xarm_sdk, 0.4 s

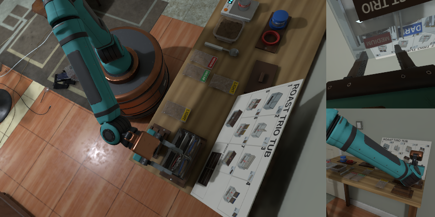R 856 52 918, 83 55 -12, -55 83 3, 63. Camera 984 97 1640, -39 1 -92, 45 87 -18
arm.set_servo_cartesian([855.8, 52.2, 917.6, 168.3, 82.9, -158.0])
arm.set_gripper_position(486)

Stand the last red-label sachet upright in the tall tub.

arm.set_servo_cartesian([805.0, 94.0, 941.5, 175.6, 71.5, -151.4])
